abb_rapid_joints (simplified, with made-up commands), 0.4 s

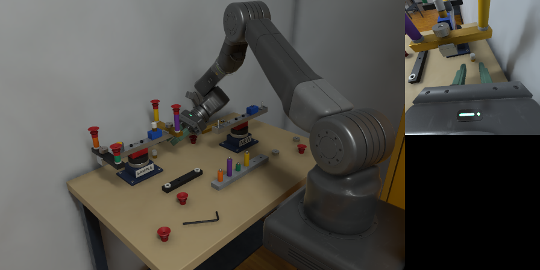R joints 18 71 55 63 81 54, 671 -22 849, 14 88 -45, 99 -16 0, 30. Torso joints 487. Base. Camera -165 622 1380, 65 -62 -44, -70 -72 -2
MoveAbsJ [18.0,71.4,55.1,63.3,81.0,53.6], v10, fine, tool0;
g_MoveTo 30.1;
Set_torso [487.5];
Set_base [0.0,0.0,0.0];

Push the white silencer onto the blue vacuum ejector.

MoveAbsJ [17.1,72.0,55.5,64.9,79.9,53.0], v40, fine, tool0;
Set_base [-0.2,0.0,0.0];
